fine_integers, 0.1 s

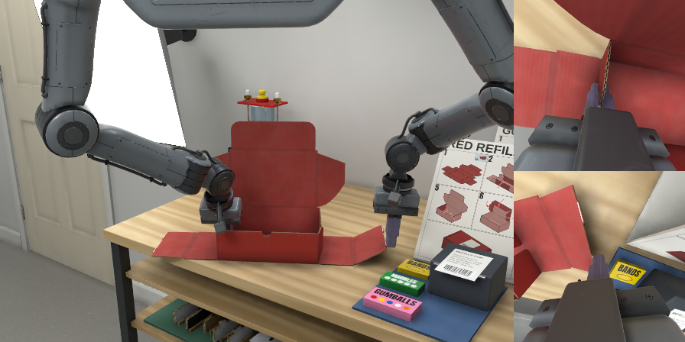R 317 -295 52, 0 6 -100, -4 -100 -6, 0. L 389 100 20, 42 -2 -91, -4 -100 0, 7. Base. Camera -851 -106 588, 95 10 -30, 9 -100 -2
31748,-29541,5186,-30845,621,15,0,38877,10033,1978,30552,-616,6763,684,0,0,0

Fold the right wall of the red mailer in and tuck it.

31613,-27582,6626,-30189,605,-48,324,38258,10130,789,30579,-658,6897,446,7,12,4
